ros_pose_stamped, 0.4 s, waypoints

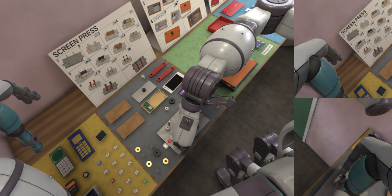R 324 416 49, -1 1 -100, -58 81 2, 3, tips 21 41 153, 24 73 155, 9 55 79. L 490 771 326, 0 0 -100, -100 0 0, 119, tips 21 14 152, 30 -130 154, 6 -130 154. Camera 238 543 648, 47 -12 -88, -43 -90 -10
right_pose: {position: {x: 0.3239, y: 0.4159, z: 0.0489}, orientation: {x: 0.305, y: -0.952, z: -0.008, w: 0.003}}
right_gripper: {position: 0.0032}
right_thumb: {thumb_x: 0.0212, thumb_y: 0.0406, thumb_z: 0.1528}
right_index: {index_x: 0.0241, index_y: 0.0734, index_z: 0.1550}
right_middle: {middle_x: 0.0091, middle_y: 0.0550, middle_z: 0.0787}
left_pose: {position: {x: 0.4903, y: 0.7706, z: 0.3258}, orientation: {x: 0.707, y: -0.707, z: 0.000, w: 0.000}}
left_gripper: {position: 0.1190}
left_thumb: {thumb_x: 0.0214, thumb_y: 0.0135, thumb_z: 0.1519}
left_index: {index_x: 0.0299, index_y: -0.1296, index_z: 0.1536}
left_middle: {middle_x: 0.0058, middle_y: -0.1301, middle_z: 0.1545}

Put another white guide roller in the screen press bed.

right_pose: {position: {x: 0.3243, y: 0.4159, z: 0.0415}, orientation: {x: 0.305, y: -0.952, z: -0.001, w: 0.017}}
right_gripper: {position: 0.0000}
right_thumb: {thumb_x: 0.0227, thumb_y: 0.0492, thumb_z: 0.1505}
right_index: {index_x: 0.0259, index_y: 0.0642, index_z: 0.1524}
right_middle: {middle_x: 0.0091, middle_y: 0.0550, middle_z: 0.0786}
left_pose: {position: {x: 0.4903, y: 0.7704, z: 0.3259}, orientation: {x: 0.707, y: -0.707, z: 0.000, w: 0.000}}
